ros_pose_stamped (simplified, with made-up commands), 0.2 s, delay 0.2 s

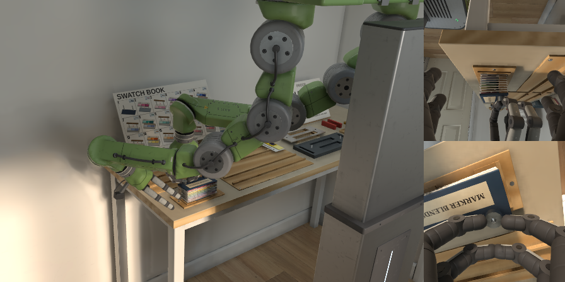R 450 208 51, 7 -2 -100, 27 96 0, 14, tips 19 -15 131, 18 15 130, -18 5 129, -18 -5 129. L 409 311 59, 2 -71 -70, 100 3 0, 126, tips 18 72 147, 18 -72 147, -18 -71 147, -18 71 147. Base. Camera -591 863 711, 74 -55 -39, -58 -82 4
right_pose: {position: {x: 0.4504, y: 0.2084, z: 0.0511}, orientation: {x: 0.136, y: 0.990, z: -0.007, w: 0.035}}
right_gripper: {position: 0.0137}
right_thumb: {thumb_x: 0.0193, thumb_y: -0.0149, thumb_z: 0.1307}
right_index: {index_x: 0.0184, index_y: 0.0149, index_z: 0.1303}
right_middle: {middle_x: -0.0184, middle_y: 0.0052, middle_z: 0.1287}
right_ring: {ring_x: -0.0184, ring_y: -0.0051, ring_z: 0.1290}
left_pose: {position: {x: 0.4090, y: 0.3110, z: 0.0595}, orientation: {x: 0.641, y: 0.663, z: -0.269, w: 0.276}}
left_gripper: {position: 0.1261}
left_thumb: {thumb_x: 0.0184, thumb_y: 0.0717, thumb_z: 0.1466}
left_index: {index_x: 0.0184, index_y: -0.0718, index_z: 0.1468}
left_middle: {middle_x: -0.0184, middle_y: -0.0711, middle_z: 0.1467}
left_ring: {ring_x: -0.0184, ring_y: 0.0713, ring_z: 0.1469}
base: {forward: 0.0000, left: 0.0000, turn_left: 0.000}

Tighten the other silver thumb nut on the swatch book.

right_pose: {position: {x: 0.4506, y: 0.2112, z: 0.0500}, orientation: {x: 0.064, y: 0.997, z: -0.003, w: 0.033}}
right_gripper: {position: 0.0000}
right_thumb: {thumb_x: 0.0187, thumb_y: 0.0011, thumb_z: 0.1204}
right_index: {index_x: 0.0184, index_y: -0.0074, index_z: 0.1157}
right_middle: {middle_x: -0.0184, middle_y: -0.0140, middle_z: 0.1147}
right_ring: {ring_x: -0.0184, ring_y: 0.0145, ring_z: 0.1139}
left_pose: {position: {x: 0.4091, y: 0.3113, z: 0.0593}, orientation: {x: 0.641, y: 0.663, z: -0.269, w: 0.276}}
left_thumb: {thumb_x: 0.0184, thumb_y: 0.0717, thumb_z: 0.1467}
left_index: {index_x: 0.0184, index_y: -0.0717, index_z: 0.1469}
left_middle: {middle_x: -0.0184, middle_y: -0.0708, middle_z: 0.1468}
left_ring: {ring_x: -0.0184, ring_y: 0.0712, ring_z: 0.1470}
